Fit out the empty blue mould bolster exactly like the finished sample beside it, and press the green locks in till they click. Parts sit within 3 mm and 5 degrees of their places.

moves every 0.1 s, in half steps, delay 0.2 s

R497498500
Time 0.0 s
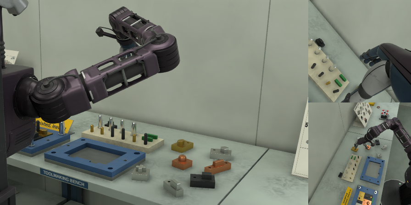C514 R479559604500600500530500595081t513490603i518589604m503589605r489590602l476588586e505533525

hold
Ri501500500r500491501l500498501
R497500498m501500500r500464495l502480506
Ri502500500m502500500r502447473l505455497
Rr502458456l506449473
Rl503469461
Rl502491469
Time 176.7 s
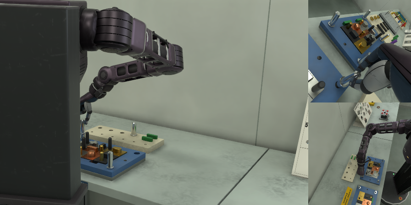C514 R438610611498600500403498526005t513527604i513550606m505538553r492536547l482535543e513544571

R499508498
R497508497
R497508497
R499508498
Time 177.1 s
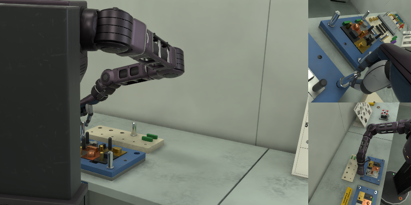C514 R438612611495600500404495526005t513527604i513550606m505538553r492536547l482535543e513546570

R497510500
R497510500
R497510497
R497508497
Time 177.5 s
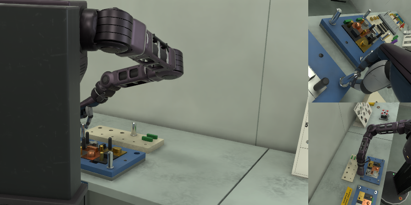C514 R438614611495600500404495526005t513527604i513550606m505538553r492536547l482535543e513547570

R499506498
hold
hold
hold
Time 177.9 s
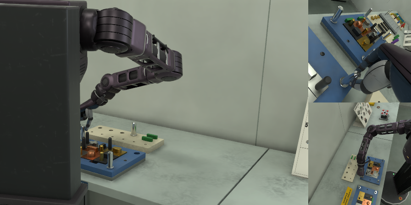C514 R438616611495600500404495526005t513527604i513550606m505538553r492536547l482535543e512549570

Rt500505498i501494498
Rt500499500i500499500
R499498498t500498500i500502500
R499496498t500496500i499504500
R499488498t500491500i500511500m500500502r500500501l500500501e502486506
R501478502499502498500t500493500m500497504r500500503l501498502
R515464508500506497500i500506500m500500504r500499504l500499503
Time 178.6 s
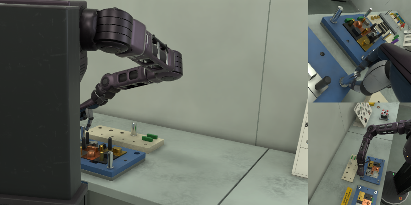C514 R438615611495600500404495526010t513523604i513554606m505538553r492536547l482535543e512548570

R533456516500512494500m500500505r500498506l501498504
R562464528500520494500m500500505l500499505
R587478541500528494500m500500505r500499503
R600494551499534496500m500500503
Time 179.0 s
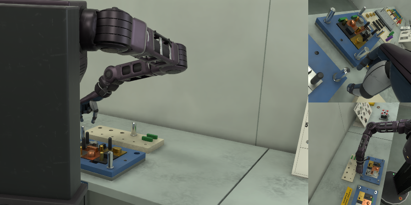C514 R444608614498600500405498532019t513517604i513562606m505537558r492534553l482533547e515543570

R606506554499536498500r500500501
R607512552500536500500e526498478
R603514551502534499500e517500485
R588524543502530499500e508510488
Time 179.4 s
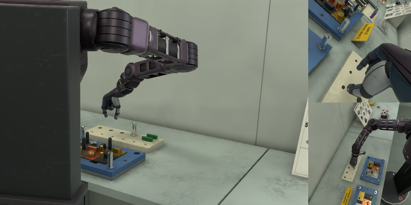C514 R466607625500600500416500554020t513517604i513562606m505537562r492534555l482533550e523540565

R569532533500524500500e499518493
R540534521502514499500
R515532508
R501524502
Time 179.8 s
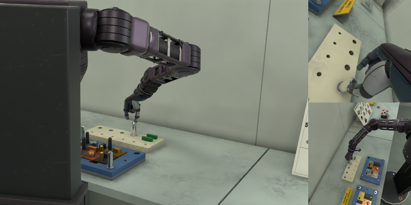C514 R483613633499600500429500570020t513517604i513562606m505537562r492534555l482533550e525542562

R497514497
R497506497
hold
hold
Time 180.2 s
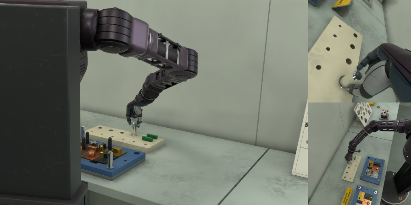C514 R484617634500600500429500571020t513517604i513562606m505537562r492534555l482533550e523546563

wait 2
R497498500t500505500i500493499
hold
Rt500505500i500494500
R496498498t500504500i500496500
Rt500504500i500496500
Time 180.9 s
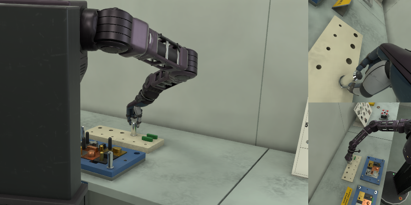C514 R484618634500600500429500571014t513521604i513557605m505537562r492534555l482533550e523546563

Rt500499500i500495500
Rt500501500i500499500
Rt501506498i501496498
Rt501512497i501492497m500500497r500500498l501501498
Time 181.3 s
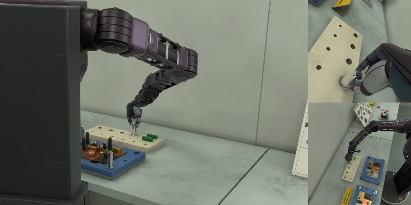C514 R484618634500600500429500571010t513522605i513553606m505537562r492534555l482533550e523546563

Rt501514496i501490496
Rt501512497r500500498
R499496498i502489497m500500497r500500498l500500498
R499490498r500500498
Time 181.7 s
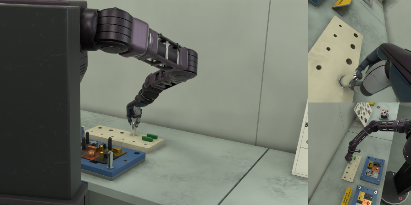C514 R484618634500600500429500571008t513524604i513552605m505537560r492534553l483534548e523546563

R499484498500502500500m500500497r500500498l500500498
R499480498
R497474497m500500498r500500498l500500498
R498460486
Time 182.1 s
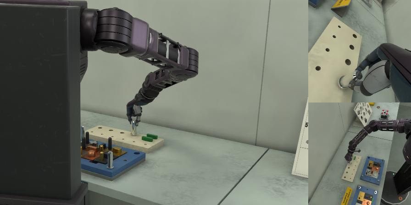C514 R484616634500600500430500571008t513524604i513552605m506537556r492534551l482534546e524545563

R501444470500504500500m500500498r500500498l500501498
R504448435500510500500
R508462403500514500500
R508480384498516501500m500501499r499501499l500501499
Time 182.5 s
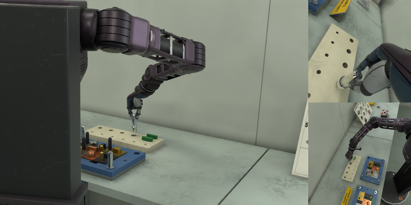C514 R485607630500600501431500573008t513524604i513552605m506537554r492534549l482534544e528540560

R507494377498516501500
R507502374498516501500
R507504377497516500500
R506506394497516500500r500501499
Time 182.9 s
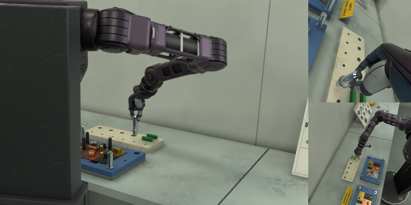C514 R487604606500600501440499580008t513524604i513552605m506538553r491535548l482535543e541535544

R504512411500514500500
R503516436500508500500
R501518462497504500500
R500518484
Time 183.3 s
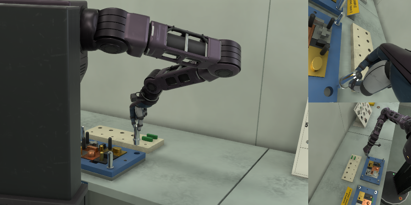C514 R489606585500600501449499586008t513524604i513552605m506538553r491536547l482535543e548535526

R499514496
R499506498500500500500
hold
R497498500
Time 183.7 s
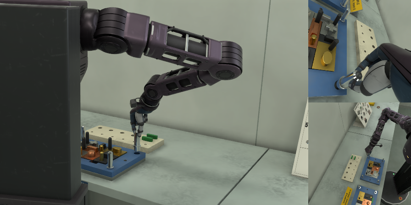C514 R489609581500600500450500587008t513524604i513552605m506538553r491536547l482535543e548536523

hold
hold
hold
hold
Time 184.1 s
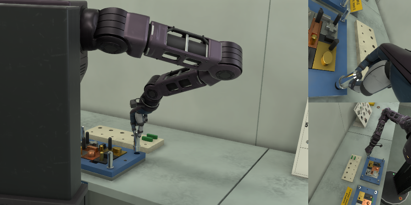C514 R489609581500600500450500587008t513524604i513552605m506538553r491536547l482535543e548537523

R498498501
hold
hold
hold
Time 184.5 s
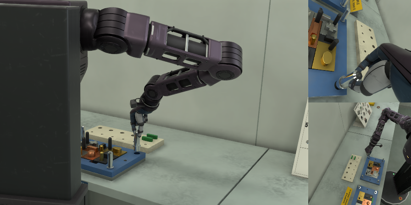C514 R489609581500600500450500587008t513524604i513552605m506538553r491536547l482535543e548537523

R497500500
R499502498503500503500
R500506497
R500508497503500500500
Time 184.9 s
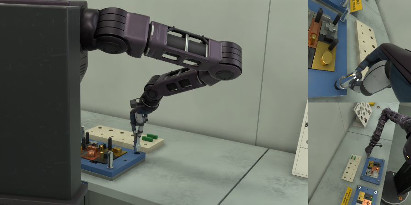C514 R489609582500600500450500587008t513524604i513552605m506538553r491536547l482535543e548537524

R499508498
R497508500e500498506
R497508500
R497508500t502511497
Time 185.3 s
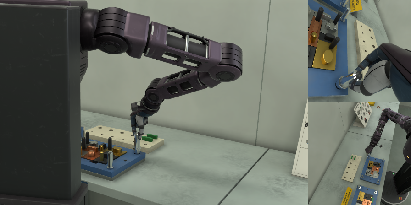C514 R489611581499600502450498587008t513524604i513552605m506538553r491536547l482535543e548537523

R499510498
R499510498
R497510500
R497508500
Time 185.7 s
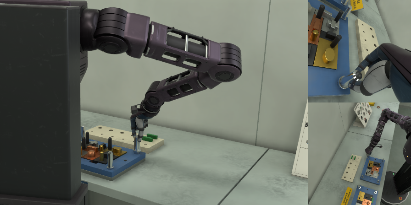C514 R489614581499600502450498587009t513524604i513552605m506538553r491536547l482535543e548538524

R497506500
hold
hold
Rt501509498i501492498
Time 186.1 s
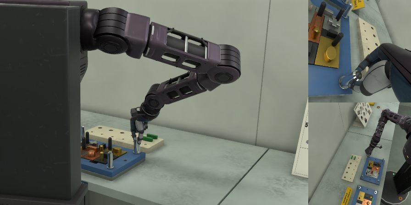C514 R489615581499600502450498587009t513524604i513552605m506538553r491536547l482535543e547539524

Rt500503499i500497499
Rt500499500i500501500
R497496500t500497500i500503500
R498486501t500495500i500505500
R500476506499498498500t500483500i500517500m500499504r500500503l500499503
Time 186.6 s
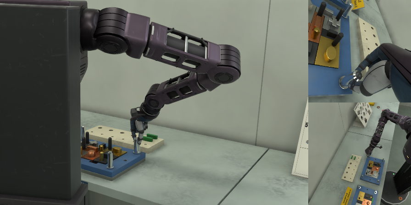C514 R489615581499600502450498587010t513523604i513553605m506538553r491536547l482535543e547539524

R504466523495492497500i500517500m500499506r500499503
R508464546490482495500t500489500m500499506r500498506l501498505
R513480579486470491500m500500505r500499504l500500503
R519502603487460488500t500499500r500500503l500500502
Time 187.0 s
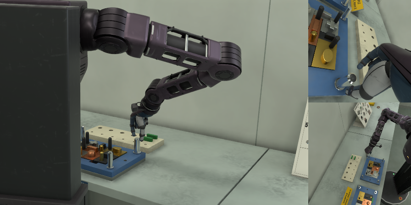C514 R490611583500600500448500586030t513509605i513568606m506537557r491535549l482534545e548536525

R521522609495456494500r500500502l500500501
R521534606503458503500m500500501l500500501
R522544592508464509500e453562552
R518552575511470512500r500500501l500500501
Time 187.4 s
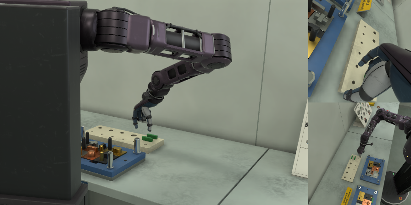C514 R494611602507600493428510569037t513505605i513572605m506537561r492534554l482534548e542533543

R511552543508480509500
R503544519505490503500
R500532503
R499518498l501499500
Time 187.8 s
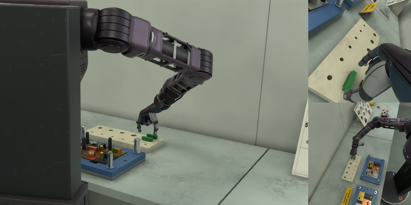C514 R498621619500600499414500552036t513505605i513572605m506537562r492534555l482534549e532546553

R497508497
R497502497500500500500l501499501
hold
hold
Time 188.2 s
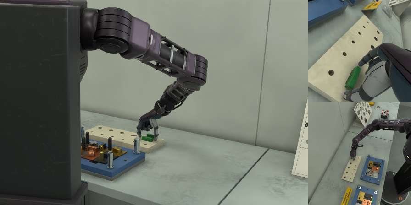C514 R498626620500600500414500550036t513505605i513572605m506537562r492534555l482533549e529549554

hold
hold
R500498497
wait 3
R496500498t500504500i500495500
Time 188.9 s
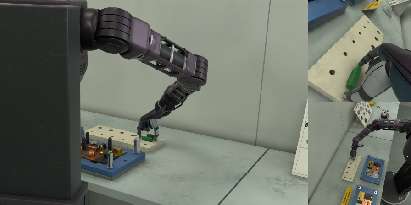C514 R498626619500600500414500550036t513505605i513572605m506537562r492534555l482532550e530549553

hold
R496500498t500504500i500495500
Rt500504500i500495500
Rt500504500i500495500
Rt499504500i499498500
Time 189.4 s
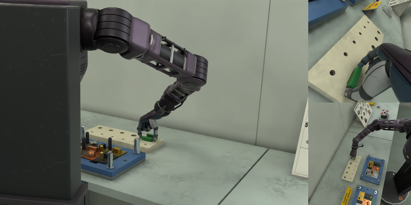C514 R498626619500600500414500550030t513509605i513567605m506537562r492534555l482532550e530549553

Rt500501500i500498500
Rt500507499i500492499m500500499r500500499l500500499
Rt501513498i502486497m500500497r500500497l500500498
Rt501515498i502484497
Rt501516498i502484497m500500497l501500498
R499496498m500500497r500500498l501500498
R499486498t501516497r500500498
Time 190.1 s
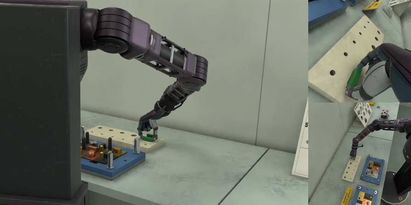C514 R498626619500600500414500550026t513512604i513564605m506537560r492534553l482533548e530550553

R497474497m500500497r500500498l500500498
R496452495
R489432488m500500498r500500498l500500498
R471426461e541442474
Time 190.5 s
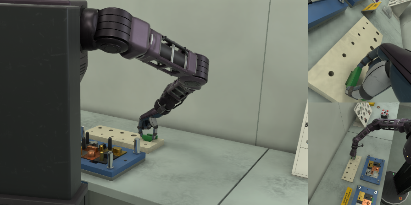C514 R498623619500600500414500550025t513513604i513564605m506537556r492534551l483533546e531548553

R451432432m500501498r500501498l500501498e545442463
R435450408
R425470396
R419482390
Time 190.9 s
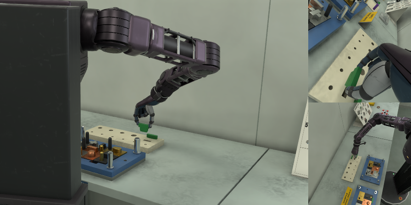C514 R493610612500600500414500550025t513513604i513564605m506537554r492534549l482533544e539537548

R421486391r500501499l500501499
R419488390
R419490390
R421494391
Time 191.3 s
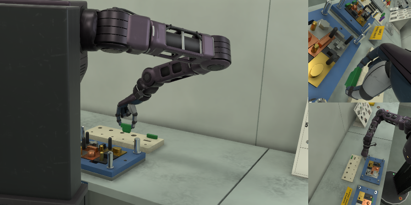C514 R477605590500600501414500550026t513513604i513564605m506538553r492535548l482534543e544534540

R423504397
R436528415
R454550442
R474554467
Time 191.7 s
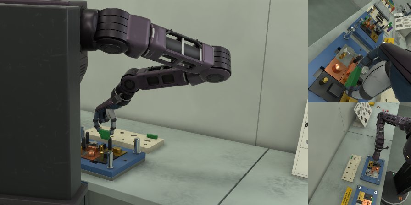C514 R461604567500600500414500550026t513513604i513564605m506538553r492535547l482535543e543543536

R489546488
R499532498
R500518500
R497508500
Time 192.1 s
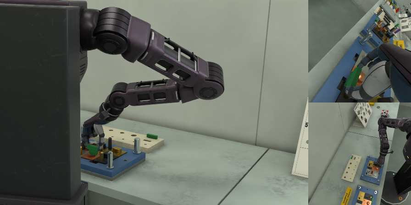C514 R455614558500600500414500550026t513513604i513564605m506538553r492535547l482535543e539553534

R497502500
hold
hold
hold
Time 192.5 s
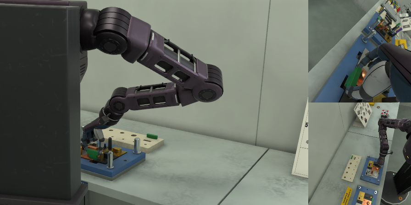C514 R455617558500600500414500550026t513513604i513564605m506538553r492535547l482535543e538554534

hold
R498500501
hold
R498500501
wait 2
Rt502518497i501481496r499501499l500501500
R497502500503502500500t502521496i502479495
R497504500i502478494
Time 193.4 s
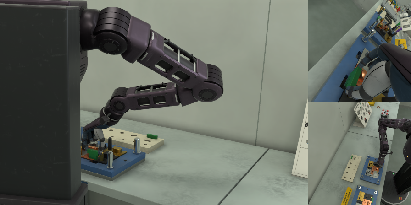C514 R455617559500600500414500550026t513513604i513564605m506538553r492535547l482535543e538554534

R499506498503502500500t502522495
R499508498
R499510498
R497510500
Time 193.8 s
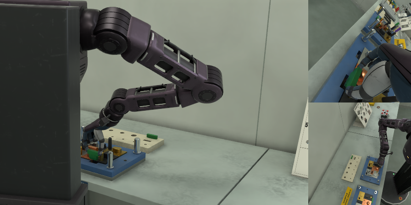C514 R455618559500600502414499551026t514512604i512563605m506538553r491536547l481535542e538555533

R497510500t500522495
R497510500
R497512500e498500504
R497512500
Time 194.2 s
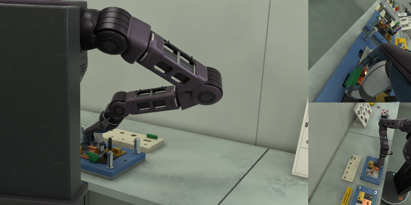C514 R455620558500600502414499551025t514513604i512563605m506538553r491536547l481535542e538556532

R498510501
R498510501
R498512501
R498512501
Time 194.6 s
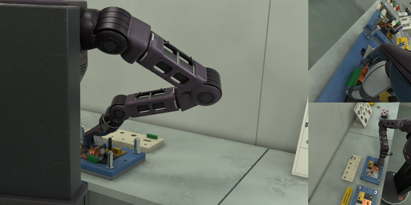C514 R455622558500600502414499551025t513512604i512563605m506538553r491536547l481535542e537557533

R498510501
hold
R500502500
R500498500t500522496
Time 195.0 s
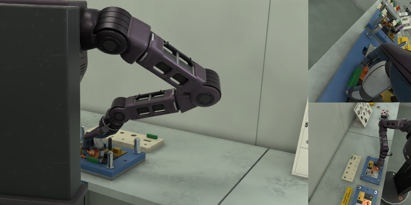C514 R455624558499600502414498551026t513512604i512563605m506538553r491536547l481535542e537558533

R500496500
hold
hold
R498496501t500520496i503481495
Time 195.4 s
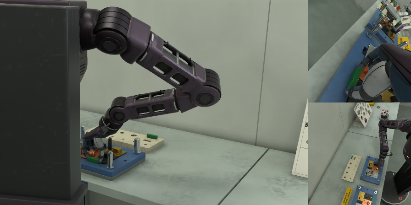C514 R455624558500600502414499551026t513512604i512563605m506538553r491536547l481535542e537557533

Rt500509499i501491499
Rt500499500i500501500
R498494501t500497500i500502500
R497484500t500496500i500504500
R499474498t500493500i500508500m500499503r500500501l500500501
R502456506499500498500t500496500m500500505r500498505l501498503
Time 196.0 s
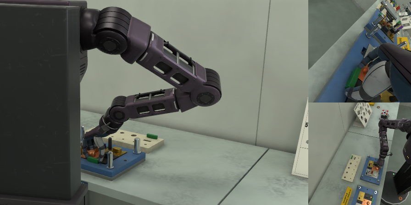C514 R455623559500600502414499551029t513510605i512565605m506538553r491536547l481535542e537557533

R509440516497500497500m500500505r500499504l500498503
R528440544495500494500m500500505r501497504l501498505
R548450573492500491500t500501500m500499504r500499504
R560468593489500488500m500499503r500500504
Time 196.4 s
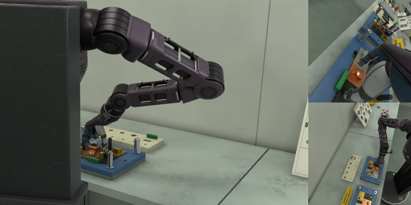C514 R457613561501600501414500551037t513505605i512573605m506537558r491535551l482534545e539553534

R566482602491500487500l500500501
R568492605492500488500l500500501
R568498605495500491500r500500501l500500501e493460535
R570500604499498498500
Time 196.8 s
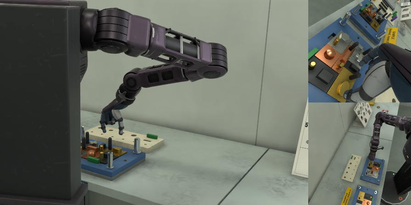C514 R470607581509599495415511551036t513506605i512573605m506536562r491534555l482533549e541539541

R570502604m500500501
R571504602505500506500
R573508601508500509500
R573520598508500512500
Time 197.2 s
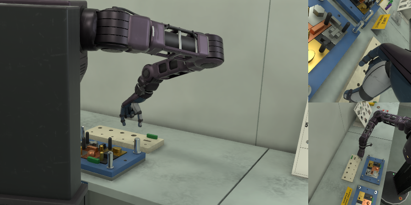C514 R485607603510599493414512550036t513506605i512573605m506536562r491534556l482533550e540534548

R566534594508498512500
R549552571508500509500
R528566542
R512562516503500500500
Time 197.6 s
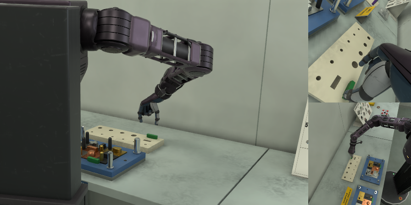C514 R500612624501600498413502550036t513506605i512573605m506536563r491534556l482533550e533540554

R501548502
R499530496
R497518497
hold
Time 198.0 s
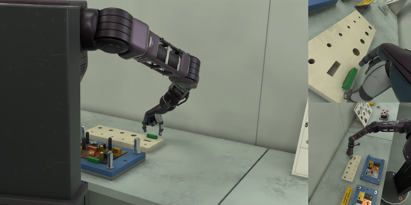C514 R503624628499600500414500550036t513506605i512573605m506536563r491534556l482533550e524550559

hold
hold
hold
hold
hold
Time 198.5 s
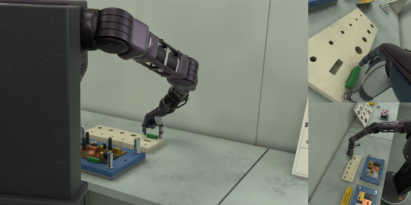C514 R503625628500600500414500550036t513506605i512573605m506536563r491534556l482533550e523551559

R497498497
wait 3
R497500497t500504500i501495500
R497502497
R497502497t500504500i500495500
Rt500504500i500495500
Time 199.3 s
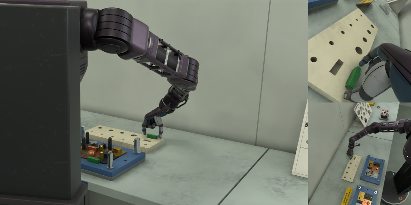C514 R503625627500600500414500550035t513507605i512572605m506536563r491534556l482533550e523551559

Rt500504500i500495500
Rt500504500i500495500
Rt500501500i500498500
Rt500507499i501492499m500500498r500500499l500500499
